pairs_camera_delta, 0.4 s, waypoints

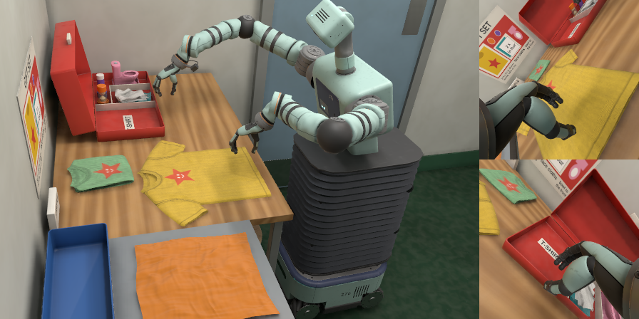R -281 -255 1759, -7 83 55, -96 9 -27, 33, tips 13 17 104, 18 62 105, 3 62 105. L 16 -32 1521, -7 83 55, 100 6 4, 45, tips 12 -11 104, 18 -68 105, 3 -68 105. Base. Camera 1671, 7 -84 -55

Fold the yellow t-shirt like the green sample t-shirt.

R: position x=+97 y=+52 z=-48 rotation rx=+0.4 ry=-5.8 rz=-3.5 grip=+6 thumb thumb_x=+0 thumb_y=-4 thumb_z=+0 index index_x=+0 index_y=+3 index_z=+0 middle middle_x=+0 middle_y=+4 middle_z=+0 | L: position x=+17 y=+32 z=-33 rotation rx=+0.1 ry=-1.8 rz=-0.9 grip=+1 thumb thumb_x=+0 thumb_y=-1 thumb_z=+0 index index_x=+0 index_y=+0 index_z=+0 middle middle_x=+0 middle_y=+0 middle_z=+0 | base forward=+0 left=+0 turn_left=+0.0
